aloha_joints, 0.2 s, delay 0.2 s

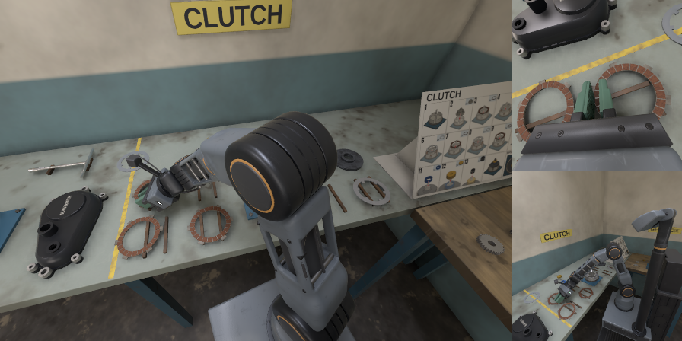R joints -21 14 120 86 36 62, 470 278 30, 31 74 -59, 93 -37 1, 11. Torso joints 292. Base. Head -23 46. Camera 14 134 521, 64 -27 -72, -39 -92 0
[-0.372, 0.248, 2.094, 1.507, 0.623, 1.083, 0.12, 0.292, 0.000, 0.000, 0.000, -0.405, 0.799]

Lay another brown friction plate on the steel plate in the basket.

[-0.371, 0.225, 2.095, 1.464, 0.628, 1.135, 0.00, 0.291, 0.000, 0.000, 0.000, -0.405, 0.799]
